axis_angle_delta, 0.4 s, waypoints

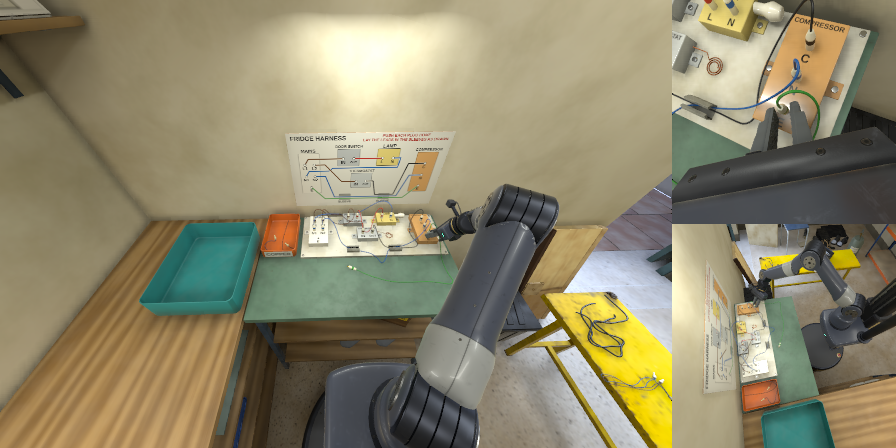R 636 -231 55, 45 36 -82, 61 -79 0, 18. Base. Head 0 45. Camera 23 152 728, 71 0 -71, 0 -100 0

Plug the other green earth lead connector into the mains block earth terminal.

position: -0.4 -0.3 1.0; rotation: -0.20 0.32 -0.92 1.1; gripper: 2.8
base: 0.0 0.0 0.0
head: -0.2 0.0
